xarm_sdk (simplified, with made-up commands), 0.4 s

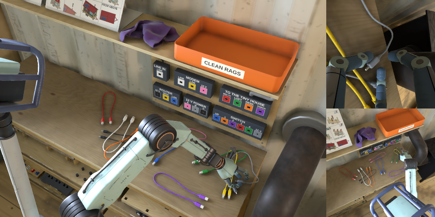R 555 -383 29, 31 -64 -70, -69 -66 30, 30, tips 0 -24 147, 20 12 146, -18 12 146. Base. Camera -347 -514 1298, 61 37 -70, 51 -86 0
arm.set_servo_cartesian([554.8, -383.4, 28.5, 157.1, -40.2, -30.8])
arm.set_gripper_position(180)
arm.move_thumb(0.0, -23.6, 146.7)
arm.move_index(20.5, 11.7, 146.4)
arm.move_middle(-18.3, 12.2, 146.1)
base.move(0.0, 0.0, 0.0)

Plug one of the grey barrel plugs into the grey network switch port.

arm.set_servo_cartesian([556.0, -385.0, 21.1, 157.2, -40.2, -30.8])
arm.set_gripper_position(187)
arm.move_thumb(0.0, -23.9, 146.6)
arm.move_index(20.5, 11.8, 146.3)
arm.move_middle(-21.6, 11.8, 146.5)
